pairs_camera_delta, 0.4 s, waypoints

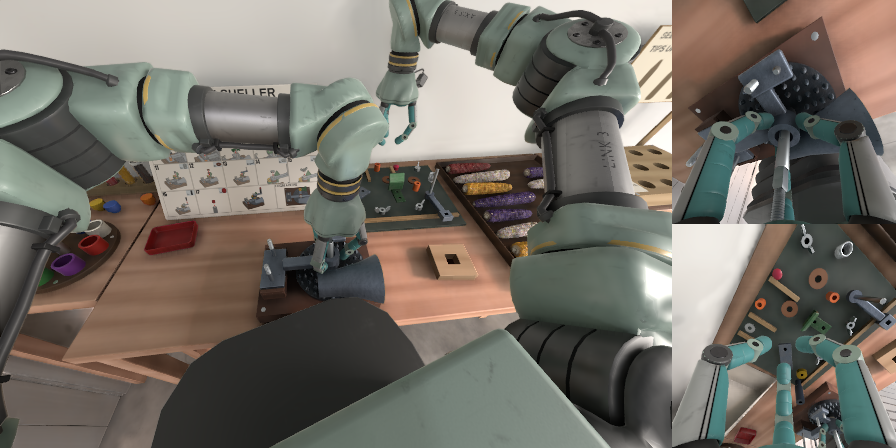R 139 -229 590, 0 68 74, 18 72 -66, 33, tips 0 -25 147, 21 12 146, -21 12 147. L -11 57 421, -9 71 70, 99 -2 14, 31, tips 0 23 146, 19 -11 147, -21 -15 147. Base. Head -22 47. Camera 429, 0 -68 -74

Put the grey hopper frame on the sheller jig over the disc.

R: position x=+0 y=+0 z=+0 grip=+1 thumb thumb_x=+0 thumb_y=+0 thumb_z=+0 index index_x=+0 index_y=+0 index_z=+0 middle middle_x=+0 middle_y=+0 middle_z=+0 | L: position x=+0 y=+0 z=+0 rotation rx=-0.2 ry=-0.2 rz=+0.2 grip=+15 thumb thumb_x=+0 thumb_y=+7 thumb_z=+0 index index_x=+8 index_y=-5 index_z=+0 middle middle_x=-6 middle_y=-2 middle_z=+0 | base forward=+0 left=+0 turn_left=+0.0
